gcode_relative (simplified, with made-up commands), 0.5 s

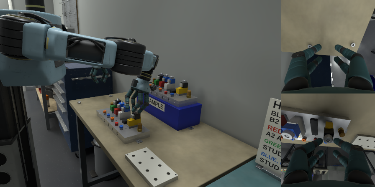R 405 -10 969, -33 -17 -93, 48 -88 -1, 25, tips 19 -21 131, 19 21 131, -19 20 131, -19 -20 131. L 260 445 991, 0 0 -100, -91 -43 0, 32, tips 18 24 131, 19 -24 131, -19 -24 131, -19 24 131. Base. Camera 264 -788 1288, 20 93 -30, 98 -21 2

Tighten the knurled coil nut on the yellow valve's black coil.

T1 G91 G1 X15.0 Y-5.4 Z-0.4 A0.2 B-0.1 C61.6 S25.2
T2 G91 G1 X0.0 Y0.0 Z0.0 A0.0 B0.0 C0.0 S32.2
